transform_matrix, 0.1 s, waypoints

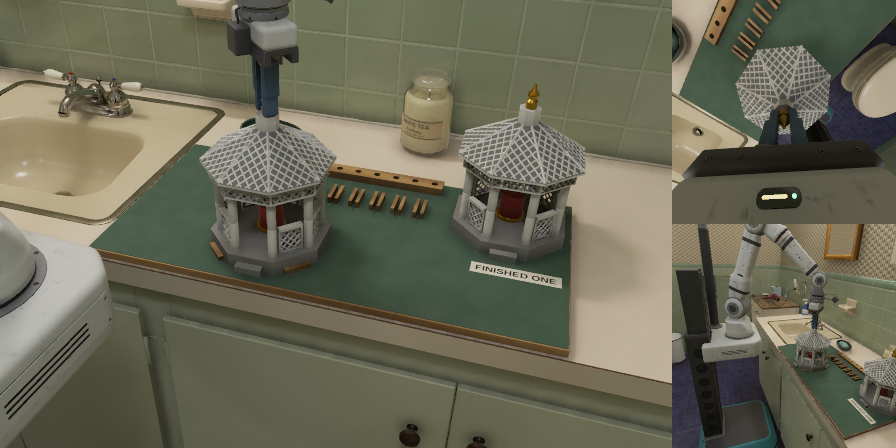R 423 -196 1037, 0 0 -100, -68 -73 0, 14. Base. Camera -342 -560 1413, 78 27 -56, 34 -94 2
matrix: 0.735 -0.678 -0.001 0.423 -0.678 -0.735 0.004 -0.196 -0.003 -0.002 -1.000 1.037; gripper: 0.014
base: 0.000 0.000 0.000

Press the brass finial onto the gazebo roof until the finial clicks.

matrix: 0.732 -0.682 0.002 0.423 -0.682 -0.732 0.008 -0.196 -0.004 -0.007 -1.000 1.033; gripper: 0.030
